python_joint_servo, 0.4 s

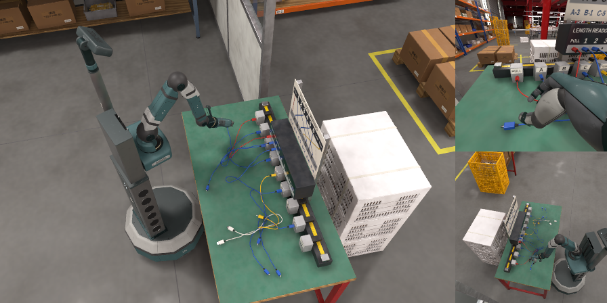R joints 9 32 137 -41 54, 554 -37 87, 48 42 -77, 66 -75 -1, 16, tips 15 25 124, 16 69 125, 6 44 74. Torso joints 628. Base. Camera -317 -1354 1874, 33 51 -80, 82 -57 -2
arm.servo_j([0.149, 0.556, 2.393, -0.708, 0.947])
arm.gripper.move(0.016)
arm.move_thumb(0.015, 0.025, 0.124)
arm.move_index(0.016, 0.069, 0.125)
arm.move_middle(0.006, 0.044, 0.074)
torso.move(0.628)
base.move(0.000, 0.000, 0.000)

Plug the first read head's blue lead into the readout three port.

arm.servo_j([0.132, 0.672, 2.356, -0.792, 0.942])
arm.move_index(0.015, 0.069, 0.125)
